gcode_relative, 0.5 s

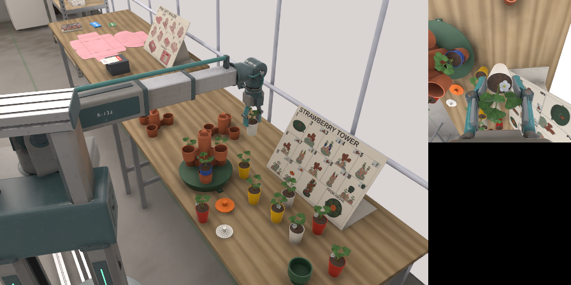R 337 -708 914, 0 0 -100, 34 -94 0, 49. Base. Camera -874 -339 1729, 79 -14 -59, -18 -98 -2

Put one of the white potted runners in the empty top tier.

G91 G1 X11.3 Y111.4 Z23.9 A0.0 B0.0 C0.0 S45.2
